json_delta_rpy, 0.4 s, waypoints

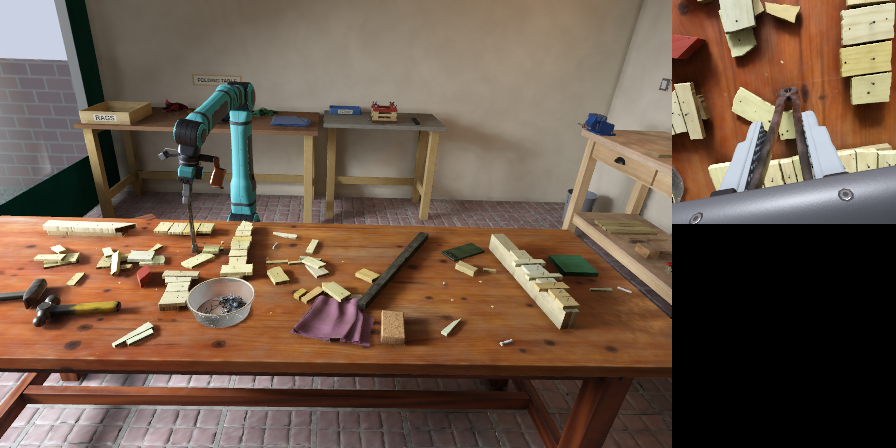R 544 -84 981, 2 -15 -99, -99 -11 0, 33. Base. Camera 1882 379 1543, -90 3 -44, 2 100 4

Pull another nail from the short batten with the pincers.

{"arm": {"position": {"x": -2.5, "y": -0.2, "z": -7.0}, "rotation": {"roll": -3.5, "pitch": 8.3, "yaw": -0.2}, "grip": 0.79}}
